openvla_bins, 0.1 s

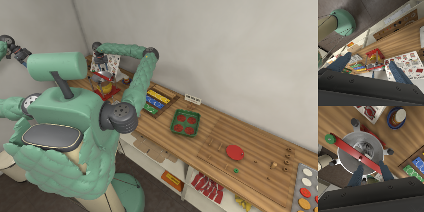R -500 -332 1526, 1 72 70, 97 -17 16, 46. L -965 -320 1305, 43 61 66, -12 -69 71, 110. Base. Camera 1098, -1 -71 -70

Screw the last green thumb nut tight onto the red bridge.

145 135 122 128 123 123 107 128 128 128 128 128 128 255 128 128 128
